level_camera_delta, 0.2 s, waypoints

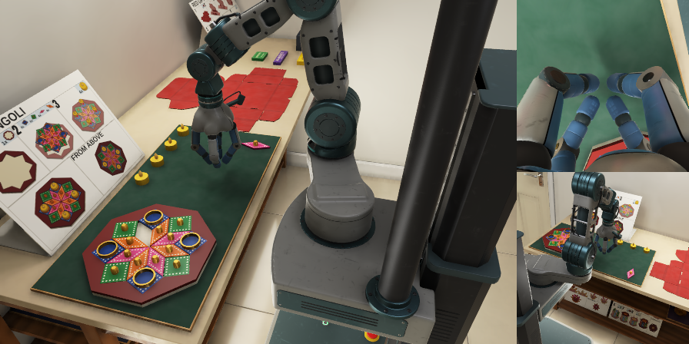R -130 586 872, 0 100 0, 0 0 -100, 19, tips 0 -19 158, 20 0 158, 0 19 157, -19 0 158. Base. Camera 665, -2 59 81, 100 4 0

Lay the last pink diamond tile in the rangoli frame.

R530500548500509500499t500500500i500500500m500500500r500500500 B500500500
